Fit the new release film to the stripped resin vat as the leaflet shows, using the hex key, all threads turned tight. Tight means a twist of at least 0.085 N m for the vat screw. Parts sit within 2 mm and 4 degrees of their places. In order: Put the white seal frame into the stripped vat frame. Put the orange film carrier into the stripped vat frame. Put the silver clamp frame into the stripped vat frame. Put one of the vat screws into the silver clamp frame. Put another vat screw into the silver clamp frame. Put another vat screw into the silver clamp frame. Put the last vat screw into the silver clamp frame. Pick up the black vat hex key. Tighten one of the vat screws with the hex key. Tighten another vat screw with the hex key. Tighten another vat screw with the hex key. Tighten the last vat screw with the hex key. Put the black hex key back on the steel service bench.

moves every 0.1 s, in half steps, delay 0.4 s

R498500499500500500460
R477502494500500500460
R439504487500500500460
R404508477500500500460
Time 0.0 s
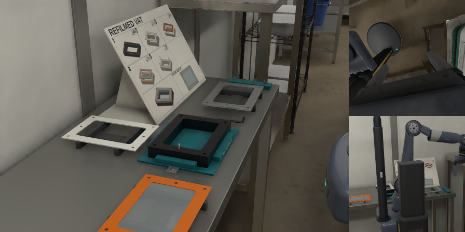C524 R672566544500600500537500593110e629485474

R385510473500500500460
R375512470500500500460
R373514469500500500466
R373516469499500502500
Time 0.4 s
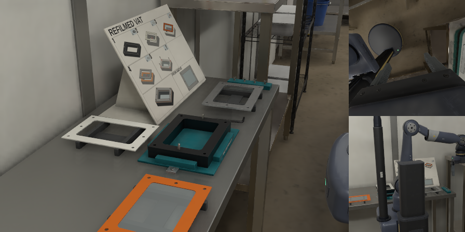C524 R657567540500600499536500593079e624484468

R375518472
R375520472
R373520471
R373522471
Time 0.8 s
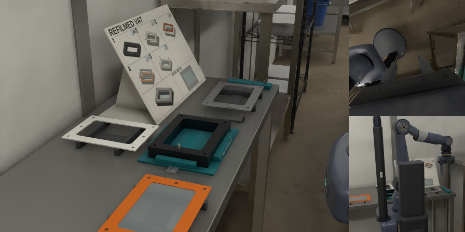C524 R633570535501600499536500593047e618483456

R373524471
R375524472
R375524472
R372524473
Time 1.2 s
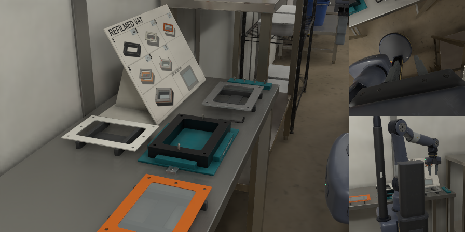C524 R605574529501600500536500593040e619483452

R372524473
R374524474
R373524471
R372524473
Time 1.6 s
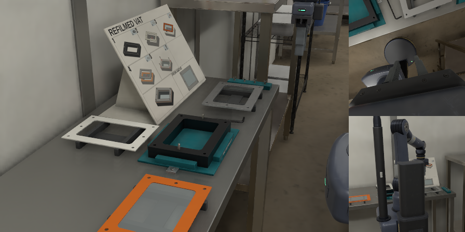C524 R578580522501600500536500593040e618483458

R372526473
R375526472
R375526472
R374526474
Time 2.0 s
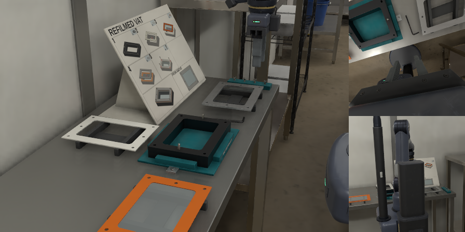C524 R550585516501600500536500593040e606484468

R372528473
R373528471
R373530471
R372532473
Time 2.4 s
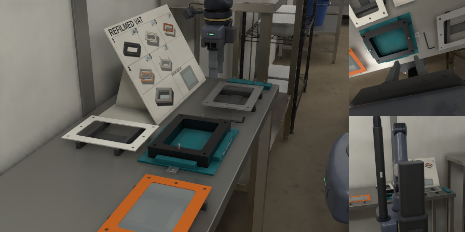C524 R523591510501600500536500593040e587490474

R376532474
R376534472
R378536473
R388538476
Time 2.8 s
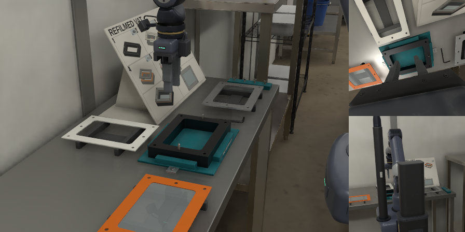C524 R496598504501600500536500593040e567501477

R400542478
R429544485
R468542496
R491532501
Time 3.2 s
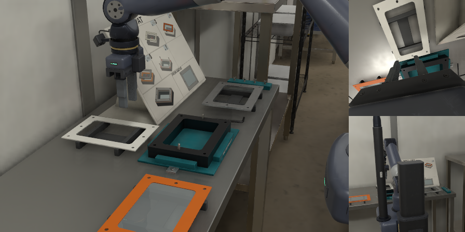C524 R470606498501600500537500593040e547520476

R497520501501500503500
R500510500
R502502501
hold
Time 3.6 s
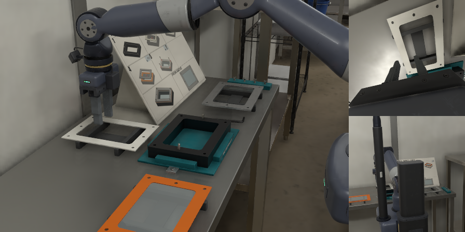C524 R460615496501600500537500593040e539533476

hold
hold
hold
hold
R504498501
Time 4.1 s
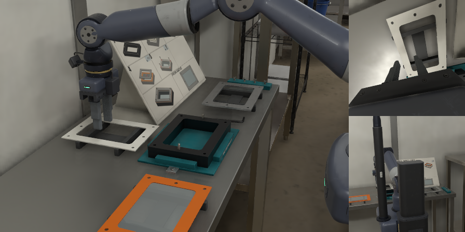C524 R460616496500600500537500593040e539533476

hold
R504496501
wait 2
R495520496
R487538489
R487542489
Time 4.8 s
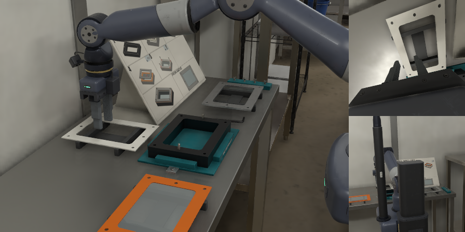C524 R460616496500600500537500593040e539533476

R491536495
R496530499
R500524500
hold
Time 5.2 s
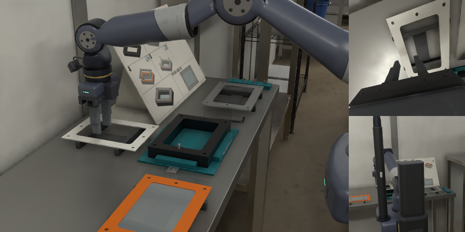C524 R458621495500600500536500593040e537538476

R504502499
hold
R502498501
hold
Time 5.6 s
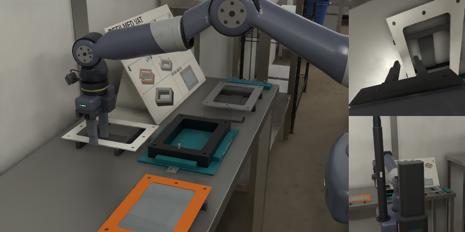C524 R457628494500600500536500593040e535541476

R502498501500500500460
hold
hold
hold
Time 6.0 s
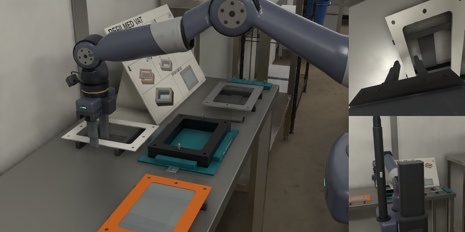C524 R457628494500600500537500593040e535541476

hold
hold
R502494501
R502474501
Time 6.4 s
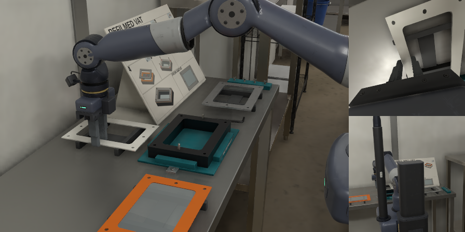C524 R457628494500600500537499593024e535541476

R505450497499502502500
R520438483499512502500
R536440467500524500500
R544456462501536498500
R548474461498546499500
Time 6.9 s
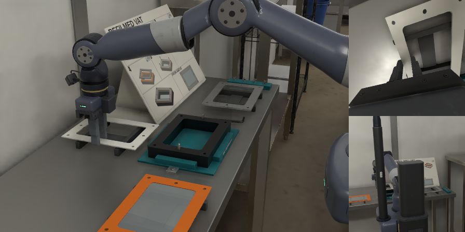C524 R457624494500600500537500593024e537538475

R550484474498552499500
R552486488500554500500
R552490500500552500500
R551492510498552499500
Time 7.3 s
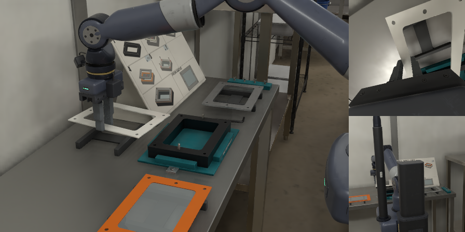C524 R464614487500600500556500583024e544523471

R548494520498554499500
R546496526500554500500
R545496529501552498500
R544498533501552498500
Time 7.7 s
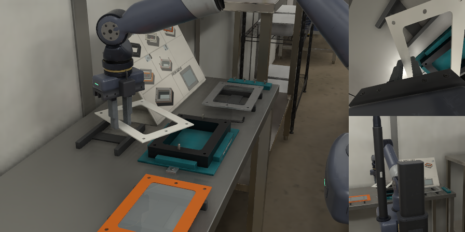C524 R475611485500600500584500554024e551514470

R541498535500552500500
R543498535500552500500
R548498539500552500500
R552500542500548500500
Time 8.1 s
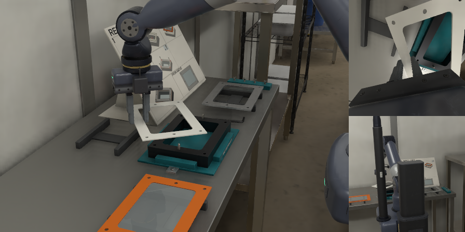C524 R486611492500600500599500511024e557509473

R543504535500534500500
R530510524501518498500
R520510515501508498500
R512504508500504500500
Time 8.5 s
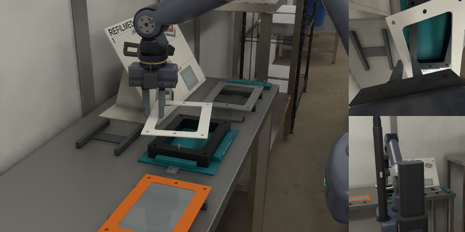C524 R494611499500600500597500477024e563504476

R507500504
hold
hold
hold
